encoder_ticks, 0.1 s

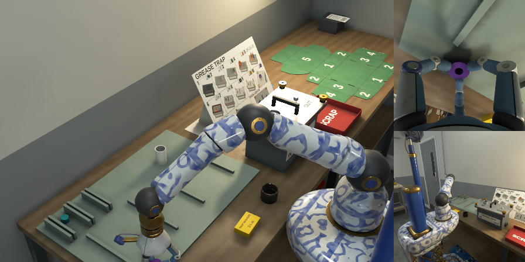R joints -31 59 29 73 -30 55 144, 448 425 13, 0 1 -100, 18 -98 -1, 33, tips 0 -25 132, 21 12 132, -21 12 131. Torso joints 578. Base. Camera -135 978 1057, 50 -64 -59, -79 -61 -1
1693,2721,2373,2877,1709,2673,3692,33,0,-25,132,21,12,132,-21,12,131,578,0,0,2048

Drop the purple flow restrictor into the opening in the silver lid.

1695,2714,2374,2881,1712,2676,3690,18,0,-16,127,10,5,125,-10,6,125,578,0,0,2048
